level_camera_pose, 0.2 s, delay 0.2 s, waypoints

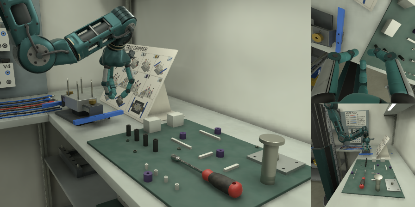R -129 224 975, 1 100 1, 49 1 -87, 27, tips 0 -22 153, 19 11 153, -19 11 152. Base. Camera 361, 0 26 97, 100 0 0
R468556494501600501549501413027t500500500i500500500m500500500 B500500500

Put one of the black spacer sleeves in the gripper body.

R475566484500600500521500402027
